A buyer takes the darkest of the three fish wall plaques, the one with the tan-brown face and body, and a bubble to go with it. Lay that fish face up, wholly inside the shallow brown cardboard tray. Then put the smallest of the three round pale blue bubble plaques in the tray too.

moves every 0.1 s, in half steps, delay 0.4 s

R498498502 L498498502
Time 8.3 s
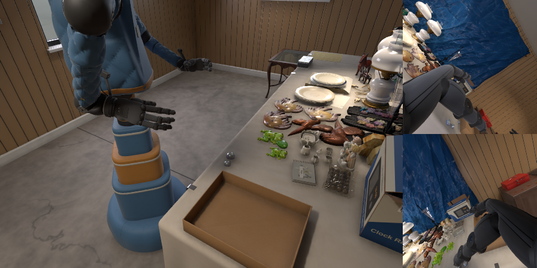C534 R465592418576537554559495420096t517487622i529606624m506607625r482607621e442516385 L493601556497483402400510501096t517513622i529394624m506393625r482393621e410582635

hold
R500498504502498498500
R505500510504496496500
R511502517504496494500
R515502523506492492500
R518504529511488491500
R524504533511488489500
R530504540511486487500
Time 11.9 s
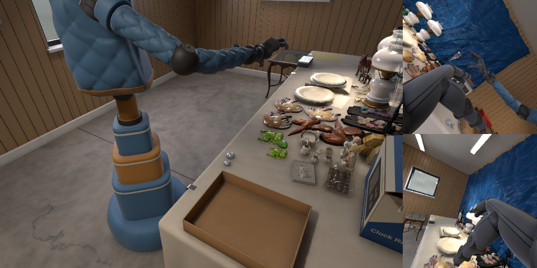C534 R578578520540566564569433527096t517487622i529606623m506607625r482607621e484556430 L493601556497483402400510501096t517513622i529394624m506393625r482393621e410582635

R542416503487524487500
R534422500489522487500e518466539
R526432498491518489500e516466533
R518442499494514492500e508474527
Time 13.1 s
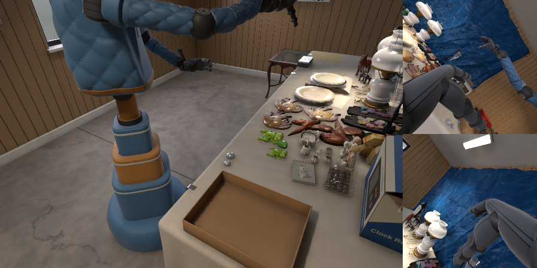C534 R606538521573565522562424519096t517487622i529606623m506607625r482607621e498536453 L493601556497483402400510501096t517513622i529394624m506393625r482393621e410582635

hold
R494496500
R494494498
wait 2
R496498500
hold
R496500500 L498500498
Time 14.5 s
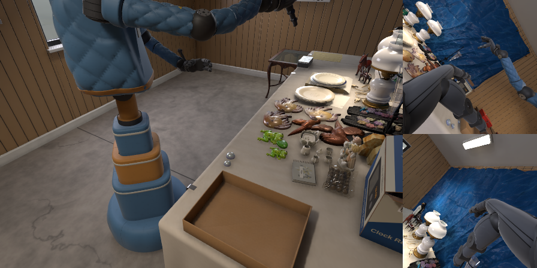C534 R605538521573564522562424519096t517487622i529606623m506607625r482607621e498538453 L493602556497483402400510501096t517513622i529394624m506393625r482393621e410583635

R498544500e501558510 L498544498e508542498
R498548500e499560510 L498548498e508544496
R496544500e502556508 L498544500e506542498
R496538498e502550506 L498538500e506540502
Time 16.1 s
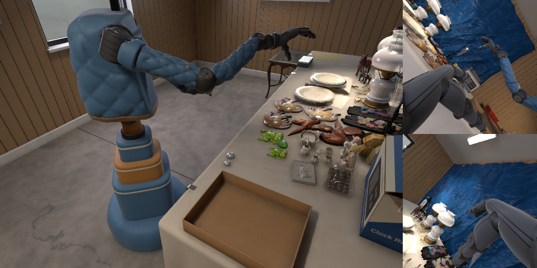C534 R606574521573565522562424519096t517487622i529606623m506607625r482607621e499584456 L493638556497483402400510501096t517513622i529394624m506393625r482393621e413616637

R498540500e506550504 L498540500e506542502
R498538498e506550504 L498538500e506540504
R496534498e508548502 L498534500e506538504
R496534500e508548502 L498534498e506538504
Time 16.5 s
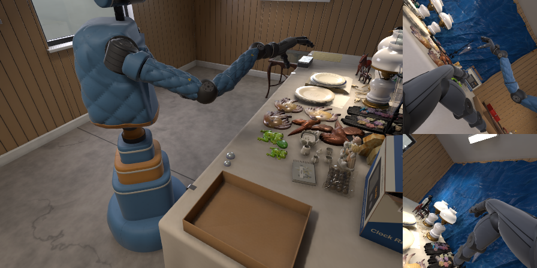C534 R606584521573565522562424519096t517487622i529606623m506607625r482607621e500595456 L493647556497483402400510501096t517513622i529394624m506393625r482393621e413625638

R498538498e508550504 L498538498e506540502
R498538500e508550504 L498538500500500502500e506540502
R498534500e508548504 L498536500e506540504
R498534500e508548504 L498536500e508540504
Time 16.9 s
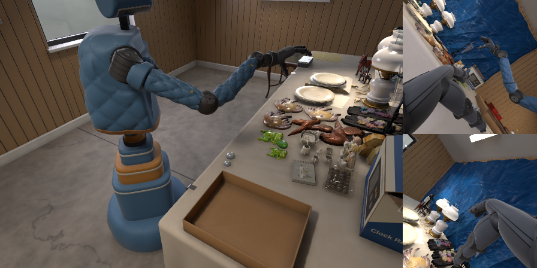C534 R606593521573565522562424519096t517487622i529606623m506607625r482607621e501607456 L493656556497483402400509501096t517513622i529394623m506393625r482393621e414634639

R498540500e508552504 L498538500e508540502
R498536498e508550504 L498536500e508540504
R498534498e510548505 L498534500e508540504
R496538500e508550504 L498538498e508542502
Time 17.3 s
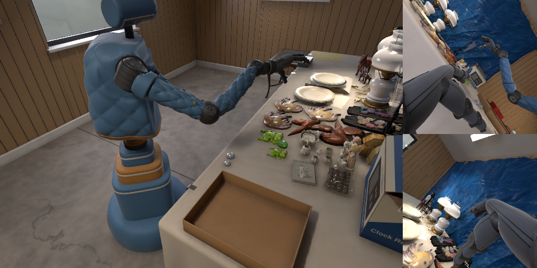C534 R606603521573565522562424519096t517487622i529606623m506607625r482607621e503621456 L493666556497482402400509501096t517513622i529394624m506393625r482393621e415645640

R498538498e508552504 L500538498e508542502
R498536498e510552507 L500536500e508540504
R496536500e510552507 L498536500e510540505
R496536500e508552506 L498536500e508540504
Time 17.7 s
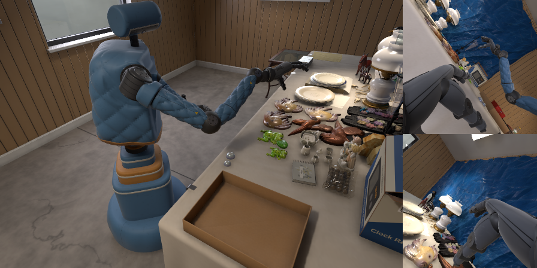C534 R606611521573565522562424519096t517487622i529606623m506607625r482607621e504630456 L493674556497483402400509501096t517513622i529394624m506393625r482393621e415652641

R498534500e510550507 L498536500e508540504
R498532500e510552509 L498536500500500498500e510540505
R496528500e510552509 L498532500e510538507
R496526498e511550509 L498526500e508536508
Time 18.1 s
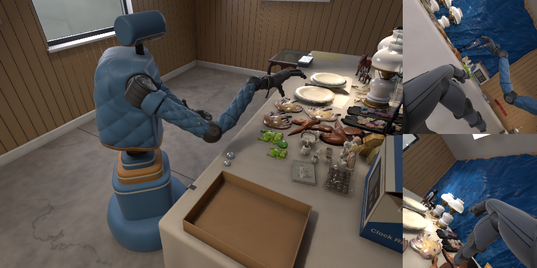C534 R606621521573565522562424519096t517487622i529606623m506607625r482607621e506645457 L493684556497483402400509501096t517513622i529394624m506393625r482393621e416663643

R496518498e511542509 L498520498e506532508
R496512500e507530510 L498514498e506522504
Re501518510 L498508500e506510502
R496498498 L498502500
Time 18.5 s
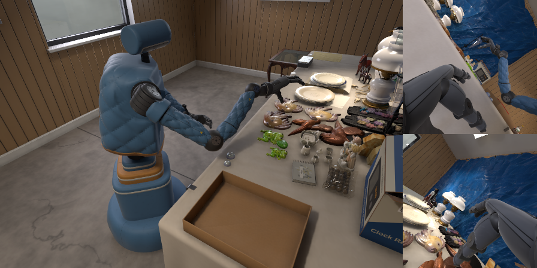C534 R606628521573565522562424519096t517487622i529606623m506607625r482607621e507653457 L493691556497483402400509501096t517513622i529394623m506393625r482393621e417669644

hold
hold
hold
Re502494492
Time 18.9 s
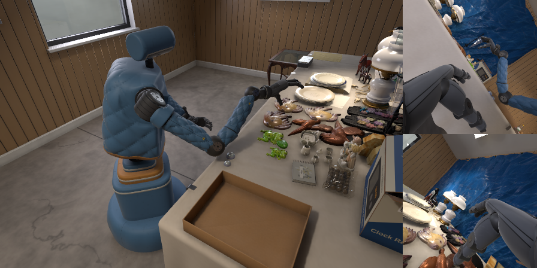C534 R605631521573565522562424519096t517487622i529606623m506607625r482607621e509661459 L493695556497483402400510501096t517513622i529394624m506393625r482393621e418674646

Re510480475 L498498500
Re514468461
Re514462461
Re514460463
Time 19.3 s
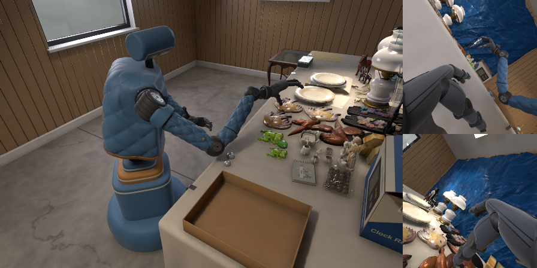C534 R605631521573565522562424519096t517487622i529606623m506607625r482607621e509661459 L493695556497483402400509501096t517513622i529394624m506393625r482393621e418674646

Re514460465
R498498500500500500500e514460471
R498498500e507472482
hold
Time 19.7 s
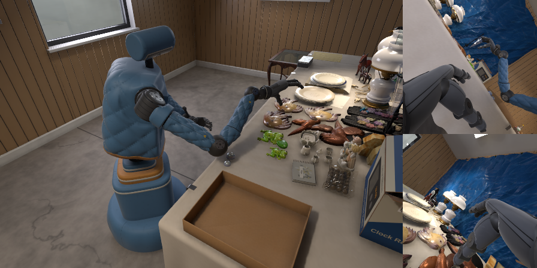C534 R605631521573565522562424519096t517487622i529606623m506607625r482607621e511655452 L493695556497483402400509501096t517513622i529394624m506393625r482393621e418674646

hold
hold
Rt503502501i500502499
Rt530521502i501506497m500507499r500502499
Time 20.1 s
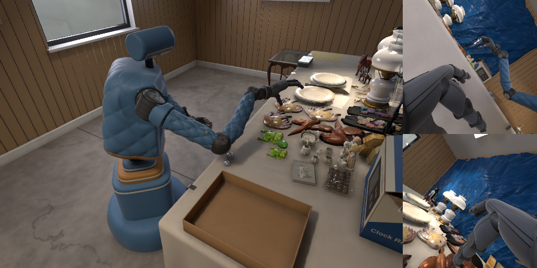C534 R605631521573564522562424519096t517487622i529606623m506607625r482607621e513647445 L493695556497483402400509501096t517513622i529394624m506393625r482393621e418674646

Rt556551492i502522487m500517496r499512495
Rt556578472i504531480m500531489r498520491
Rt522588455i504530477m500536480r497532480
Rt488571459m500524485r498521485
Ri501507493m500511491r499512490
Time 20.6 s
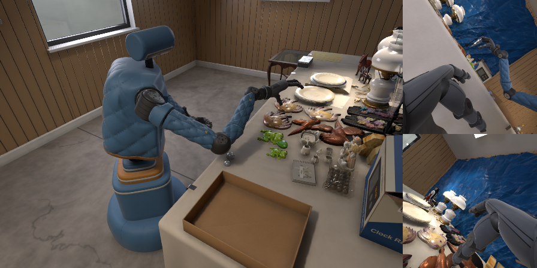C534 R605631521573565522562424519096t525491624i529606623m506608624r482607621e513647445 L493695556497483402400509501096t517513622i529394624m506393625r482393621e418674646

Rt488512494i500504496m500504496r499505494
Rt497497507i500496503m500481513r500497503
Rt493489514i499488510m500431519r505454520
Rt483484516i498482514m500397487r508407502
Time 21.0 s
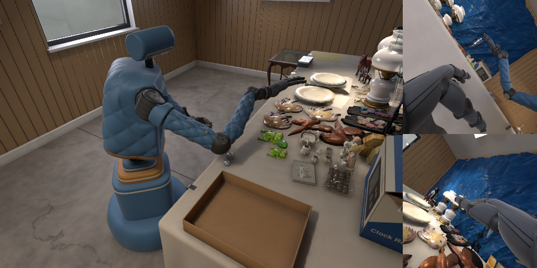C534 R605631521573565522562424519039t577587582i533637603m506647607r479638604e513647445 L493695556497483402400509501096t517513622i529394624m506393625r482393621e418674646

Rt473483512i498479514m500416449r508407461
Rt479490506i498484509m500458446r504445439
Rt488491502i499491505
Rt496493496i500496502m500499492
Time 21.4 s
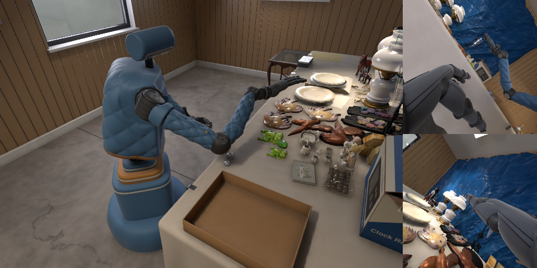C534 R605631521573564522562424519018t563595583i532634606m506624621r480630610e513647445 L493695556497483402400509501096t517513622i529394624m506393625r482393621e418674646

Rt497492496i500496502m500501494
R500500498500500502500i500497501 L498496506500498500500
R500508498498500506500t499496499 L493496522500494500500
R502522498495500514500t499497499 L485494545500486498500
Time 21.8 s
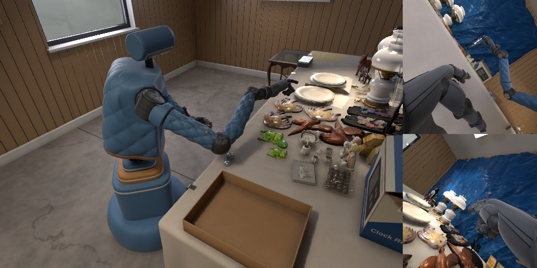C534 R605631521573565522562424519000t539587600i530614619m506539571r487537563e513647445 L493695556497483402400509501096t517513622i529394624m506393625r482393621e418674646

R506538496493500524500 L478490573500476498500
R508548494490500529500 L474490595500470500500
R506550494490500533500 L472488600498470500500
R504550494490498535500 L472488602498468500500
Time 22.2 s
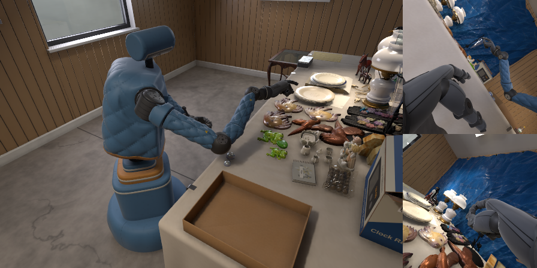C534 R606632521572566522563425519000t536579595i530610621m506540565r487538559e513646445 L493695559500483402400509499096t517513622i529394623m506393625r482393621e416673646

R502550492490498533500 L472488602498466500500
R503550490490500533500 L472488600500468500500
R501550490488500533500 L474488599500470498500
R499548490488500533500 L477488585498472498500
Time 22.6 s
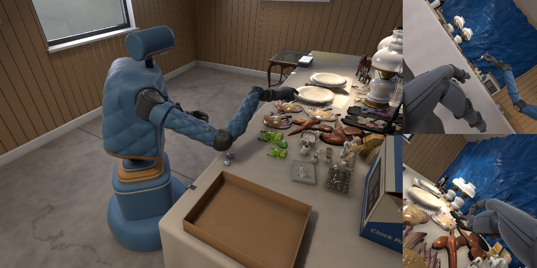C534 R607643520556581517578442523000t535577594i530610621m506540565r487538559e515643446 L488693578519483403403510479096t517513622i529394623m506393625r482393621e402665652

R499544488490500533500e512478529 L482492559498480500500
R497536490492500528500 L490494533498488500500
R496524492495500518500 L497496514
R496512496495500512500
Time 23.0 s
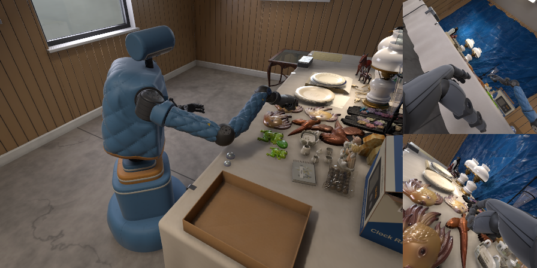C534 R607656518532594510590466528000t535577594i530610621m506540565r487538559e518639450 L483691601542483411411510456096t517513622i529394623m506393625r482393621e392654656

hold
R498498498500500500500
R498498498
hold
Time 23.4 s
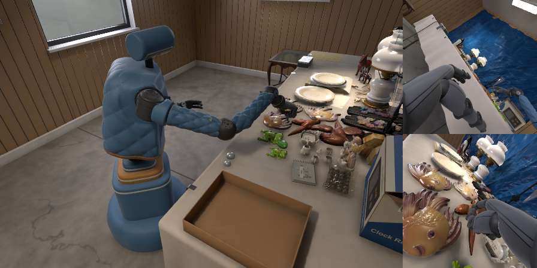C534 R606665516511599504595488530000t535577594i530610621m506540565r487538559e520635456 L482690610551483416416509447096t517513622i529394623m506393625r482393621e389650658

hold
hold
R500498498 L496494498
hold
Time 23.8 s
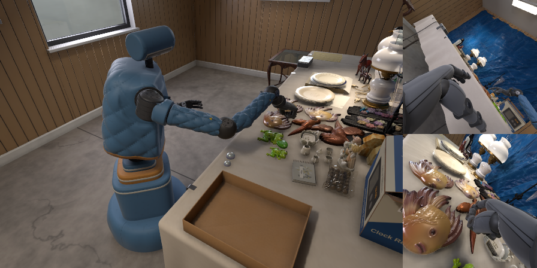C534 R606665516510599503595489530000t535577594i530610621m506540565r487538559e520635456 L482690610551482416416509447096t517513622i529394623m506393625r482393621e389650658

R498496498
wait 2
R510510495500500504500
R521524491498500508500
R522540493498500508500
R518550493498500506500
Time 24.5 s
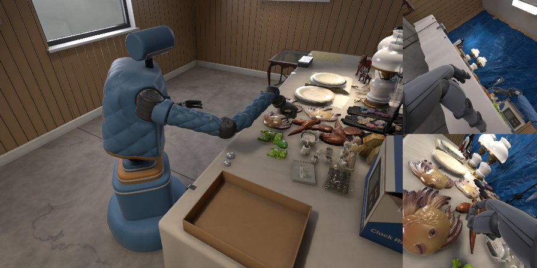C534 R606665516510599503595489530000t535577594i530610621m506540565r487538559e520635456 L481690610551482416416509447096t517513622i529394623m506393625r482393621e389649658

R504546498498500504500
R488532505
R472516504
R460502500
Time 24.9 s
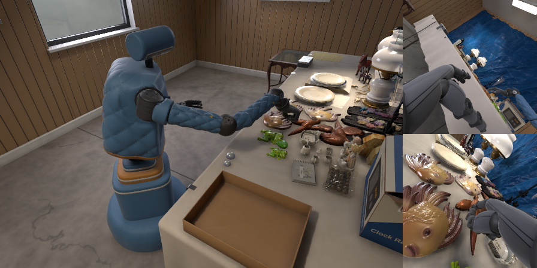C534 R610671514505600502595494530000t535577594i530610621m506540565r487538559e521635461 L481690610551482416416509447096t517513622i529394623m506393625r482393621e389649658

R448500493
R443498489e487518451
R440498492i500497501e487514453
R440498496i500496502
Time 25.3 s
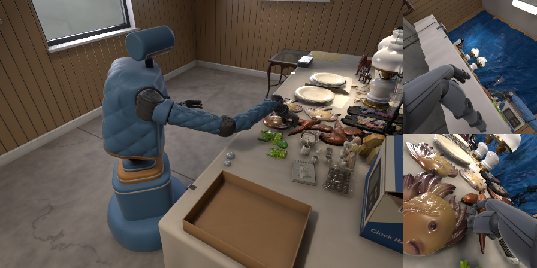C534 R608679515504600501595496530000t535577594i530611620m506540565r487538559e520638462 L481690610551482416416509447096t517513622i529394623m506393625r482393621e389649658

R440498500i500495502
R440498502
R440498506
R443500509i500496501
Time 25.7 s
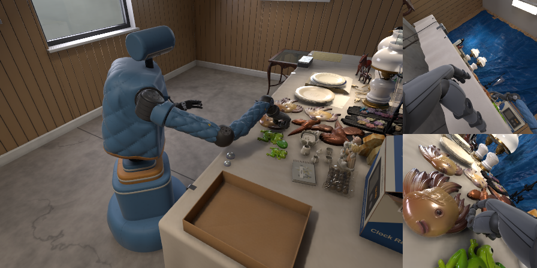C534 R597679514505600501595495529000t535577594i530613620m506540565r487538559e517643450 L481690610551482416416509447096t517513622i529394623m506393625r482393621e389649658

R451500511
R461500510i500496501
R478498505
hold
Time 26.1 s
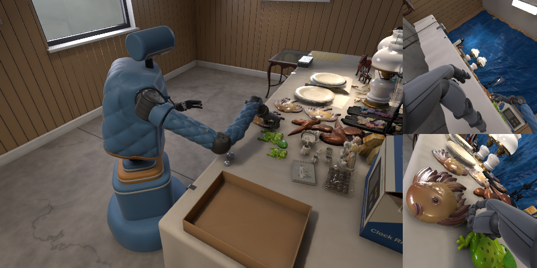C534 R584679514505600501595495529000t535577594i530611620m506540565r487538559e513646444 L481690610551482416416509447096t517513622i529394623m506393625r482393621e389649658

Ri500496502
hold
R496500500
R486500503
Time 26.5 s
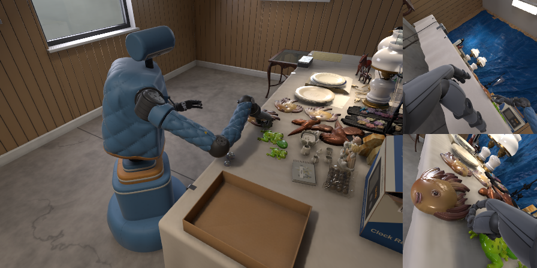C534 R576679516505600501596495529000t535577594i530610620m506540565r487538559e512648442 L481690610551482416416509447096t517513622i529394623m506393625r482393621e389649658

R473500508
R463500512
R459500516500498502500
R459500518
R461498518e502500504
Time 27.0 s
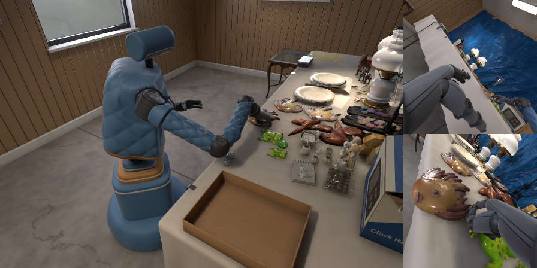C534 R575679516504600501596496529000t535577594i530610621m506540565r487538559e512648442 L481690610551482416416509447096t517513622i529394623m506393625r482393621e389649658

R471488510
R482470501500498500500
R490442497502498492500
R496422498505500486500i500501499
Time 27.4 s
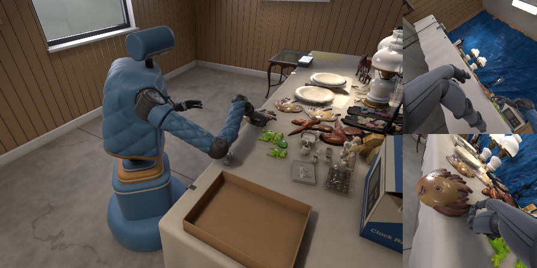C534 R568679519504600501596496529000t535577594i530610621m506540565r487538559e511650441 L481690610551482416416509447096t517513622i529394623m506393625r482393621e389649658

R498430498505500488500i500503499
R498450498502500492500i500504499
R498476498500500496500
hold
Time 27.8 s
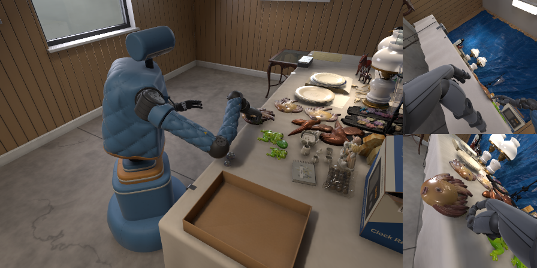C534 R563672521507600502595493530000t535577594i529606622m506540565r487538559e511648441 L481690610551482416416509447096t517513622i529394623m506393625r482393621e389649658

hold
R498496498
Rt500493508i500499500m500499504
Rt497473523i500498501m500500522r500500501
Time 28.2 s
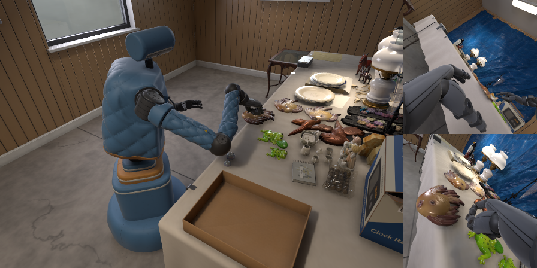C534 R563662521513599504595486529000t535577594i530610621m506540565r487538559e513645440 L481690610551482416416509447096t517513622i529394623m506393625r482393621e389649658

Rt490436531i500497502m500527552r500501504
Rt486425521i500497502m500560553r500502506
Rt485437506m500559535r500502506
Rt490464496m500540509r500502504
Rt495484496m500519500
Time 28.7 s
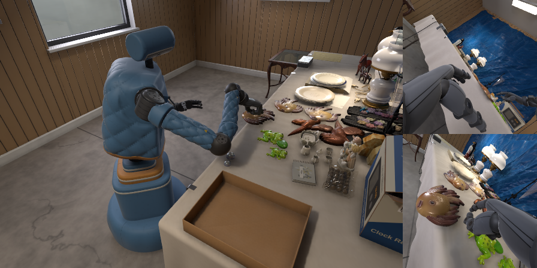C534 R563661521513599504595486530000t534563609i529609622m506538579r487538560e513644440 L481690610551482416416509447096t517513622i529394623m506393625r482393621e389649658

Rt498494498
hold
hold
hold
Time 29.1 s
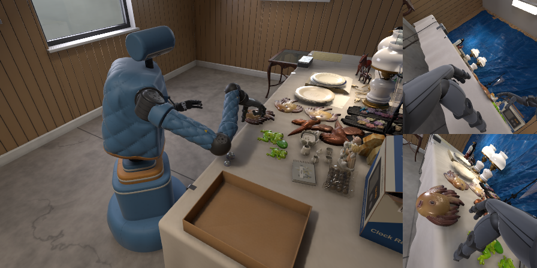C534 R563661521513599504595486530096t518489623i529606623m506602625r487540567e513644440 L481690610551482416416509447096t517513622i529394623m506393625r482393621e389649658

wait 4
R498498506500502494500t500501501i500499501m500499500
R497496516503504488500t500504502i500496502m500496500
R494496530503506480500
R492496540504510472500i500498501m500498500
R491496546506512468500t499505501i500495500m500495500
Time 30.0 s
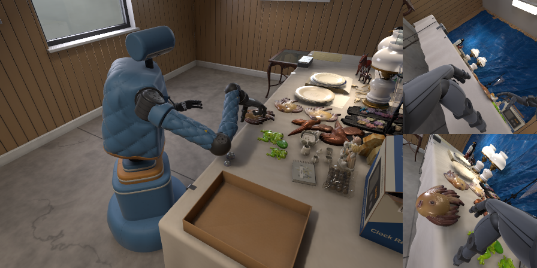C534 R563661521513599504595486530096t517487622i529606623m506607625r487540567e513644440 L481690610551482416416509447096t517513622i529394623m506393625r482393621e389649658

R491496548506510466500t499506501i500496501m500497500r500500499e501518542
R493496548506510466500t500519503i499490502m500490501r500500497e501518544
R493494548506512466500t500503500i500498500m500497500r500499500e499520550
R493498548506512466500t500500499i500495499m500496500r500500501e499522554
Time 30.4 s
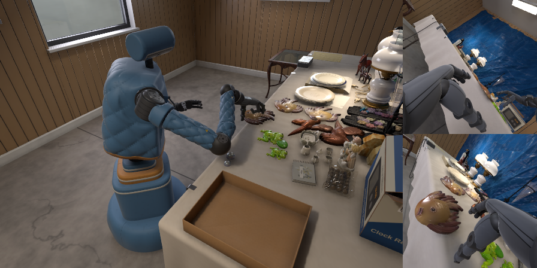C534 R563661527528596505593472524095t517491623i529603625m506603625r487540567e513647445 L481690610551482416416509447096t517513622i529394623m506393625r482393621e389649658

R491496548506512464500t500498498i499494498m500496499e497520556
R493498546504512466500t500505499i499493499
R493496546504512466500t500504500i500496500m500494500
R489500541506510466500t500504500i500495500m500495500
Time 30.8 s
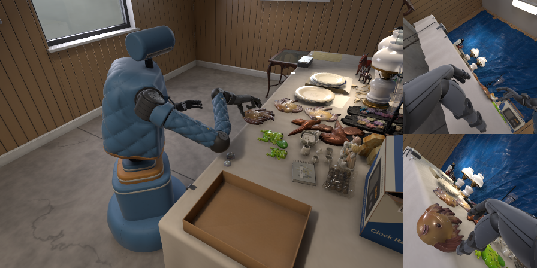C534 R563660538552586505584448515074t517504626i528594626m506596625r487540565e513652455 L481690610551482416416509447096t517513622i529394623m506393625r482393621e389649658

R486504535506508464500t500504500i499495500m500495500
R483508523504506464500m500495500
R477514513502504464500t500503500i500496500m500495500e489512521
R472518506500502464500t500503500m500495500e489514513
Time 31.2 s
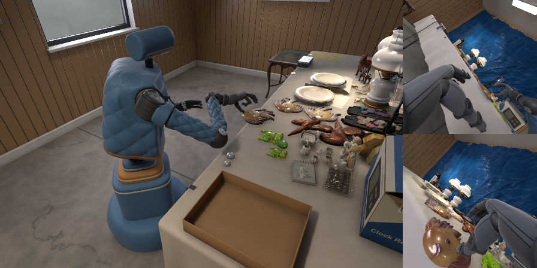C534 R562660549572569502569428505069t517504624i527588625m506591624r487540567e512656468 L481690610551482416416509447096t517513622i529394623m506393625r482393621e389649658

R470518500500500464500t500504500i500497500m500495500e480528507
R468520498500498464500e470538504
R468522496502500464500t500504500i500498500m500497500e468538506
R472526498502500464500t500502500e465538510
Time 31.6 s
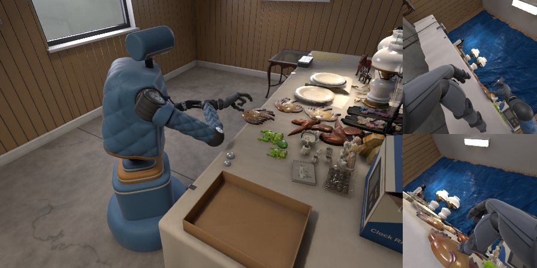C534 R559661555588547500547412500059t517508624i527583625m506585624r487540567e509660476 L481690610551482416416509447096t517513622i529394623m506393625r482393621e389649658

R478532499500500464500t500510499i500494500m500495499r500500498e463538514
R486544497500500464500t500501500i500498500m500498500r500500499e457538521
R496554498500500468500t500502500i500498500m500498500e460530532
R518542499499500476500i500501500m500501501r500500501
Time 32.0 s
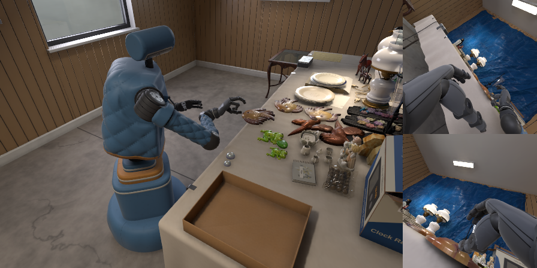C534 R552666555598517500517402500051t517512624i527580625m506580625r487540567e502669478 L481690610551482416416509447096t517513622i529394623m506393625r482393621e389649658

R538522498501500486500
R546508497
R542500497
R536496498
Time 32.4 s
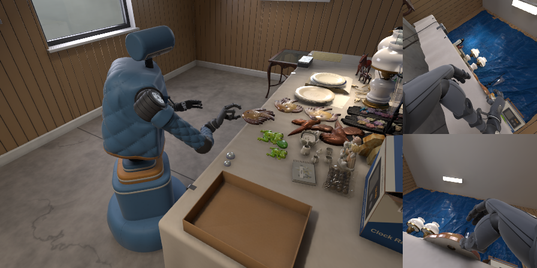C534 R550674555600494500494400500044t517516624i526577625m506577624r487540566e495675482 L481690610551482416416509447096t517513622i529394623m506393625r482393621e389649658

R530496498
R516496499
Rt499499500
hold
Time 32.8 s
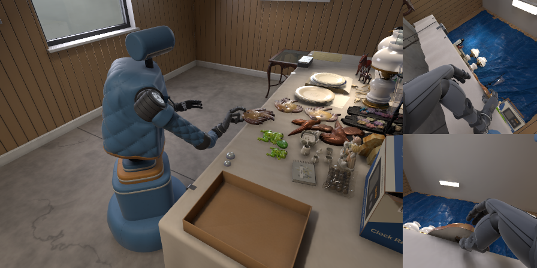C534 R559678555599487500487401500045t517516624i526577625m506578625r487540567e495673488 L481690610551482416416509447096t517513622i529394623m506393625r482393621e389649658

hold
Rt499504500i500495500m500494500
hold
Ri500495500m500494500
Rt500504500i500495500m500494500
